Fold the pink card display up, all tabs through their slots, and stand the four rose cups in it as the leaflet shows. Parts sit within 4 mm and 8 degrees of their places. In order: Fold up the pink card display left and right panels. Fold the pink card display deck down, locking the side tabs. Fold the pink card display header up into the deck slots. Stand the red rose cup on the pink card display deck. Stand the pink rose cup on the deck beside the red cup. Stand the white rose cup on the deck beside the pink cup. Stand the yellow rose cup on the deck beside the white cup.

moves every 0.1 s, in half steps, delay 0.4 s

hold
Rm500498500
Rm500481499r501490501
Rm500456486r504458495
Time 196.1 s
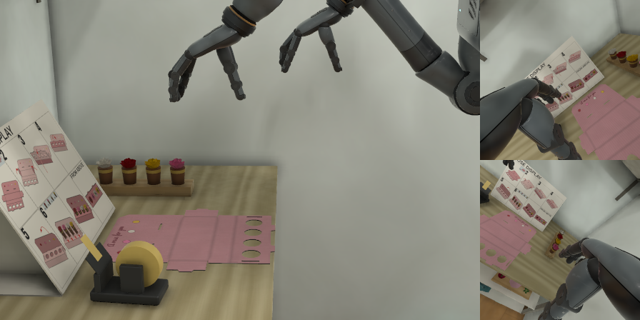C518 R540578659499600499401499513096t517487622i529606624m506607625r482607621e625589632 L485577587499600500599501487096t517513622i529394623m506393625r482393621e542515501

Ri500499500m500444464r505437468
Rm500457457r504447448
Rm500480468r501475453
hold
Rm500498494
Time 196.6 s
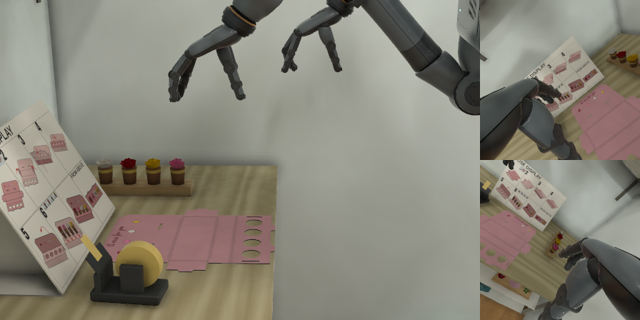C518 R540578659499600499401499513080t517487622i529606624m506563611r486565615e625589632 L485577587499600500599501487096t517513622i529394623m506393625r482393621e542515501

Rm500500495r500500497
Lm500502500
Lm500519499r501511502
Lm500544486r504542495
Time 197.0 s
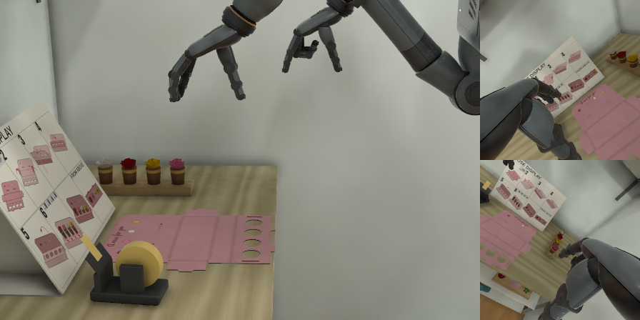C518 R540578659499600499401499513070t517487622i529605624m506543579r487540568e625589632 L485577587499600500599501487096t517513622i529394623m506393625r482393621e542515501

Li500501500m500556464r505563468
Lm500543457r504553450
Lm500520468r501526456
Lr500505477
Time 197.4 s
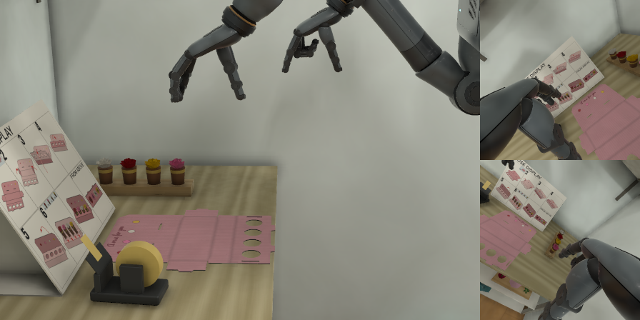C518 R540578659499600499401499513070t517487622i529605624m506544575r487540567e625589632 L485577587499600500599501487092t517513622i529394623m506414622r483408623e542515501

Lm500501494r500501493
Li500501501m500500495r500499495
L499524497t500494502i499511502r500499496
L496560494t500489502i498517500
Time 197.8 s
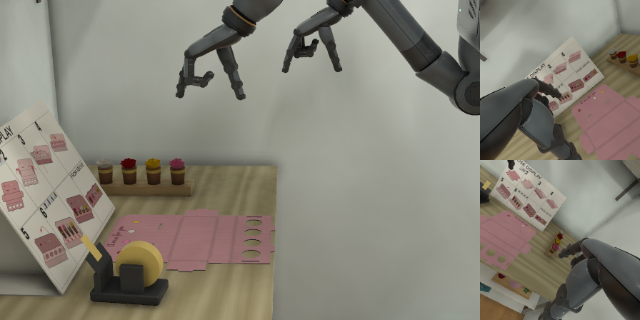C518 R540578659499600499401499513070t517487622i529605624m506544575r487540567e625589632 L485577587499600500599501487070t517513622i529395624m506456580r487461572e542515501

L494582492t500488502i499514499
L493588489t500489500i499510493
L495588490t500490494i499510486
L495586490t500491491i499510486
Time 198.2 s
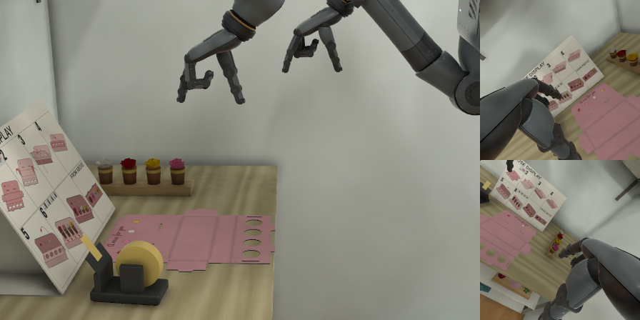C518 R540578659499600499401499513070t517487622i529605624m506544575r487540567e625589632 L484583586499600500599501487060t517508623i528406625m506456575r487460567e542517501

L498562493t500489485i500503493
L501526498t500492491i500499500
L500504500t500493501i499506498m500500499r500500498
Lt500501500i500502498m500500501r500500499
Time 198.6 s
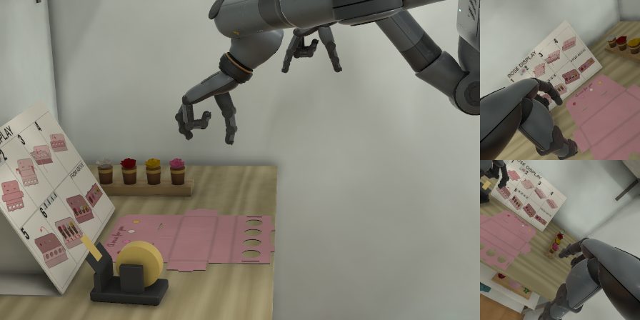C518 R540578659499600499401499513070t517487622i529605624m506544575r487540567e625589632 L483602584500600500599500487037t517493620i527421612m506456575r487460567e542526503

Lt500498499i500502500m500500499
Lt500502496i500498500m500500501r500500501
Lt500499497 B505500494
Lt500497500i500505497m500500499r500500499 B516500479
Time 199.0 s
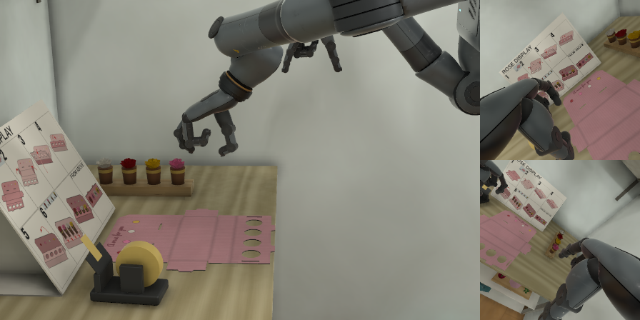C518 R540578659499600499401499513070t517487622i529605624m506544575r487540567e625589632 L483606583499600500599501487027t517485614i527425609m506456574r487460566e542527503

L497502503t500499498i500499500m500499500r500500501 B529499462
R492504506 L491506507t500500498m500499500 B536498452
Li500497501m500500501r500500501 B533499456
B523499471
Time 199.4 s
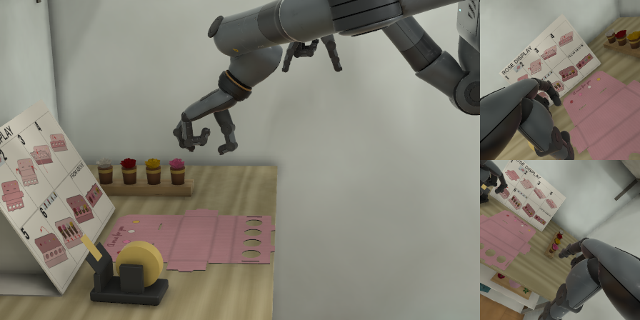C518 R540578661499600500401499515070t517487622i529605624m506544575r487540567e623589633 L481605587499600500599501485027t517485610i527425609m506456575r487460566e538527506

R510496497
L517488489
L520488486
R512494491
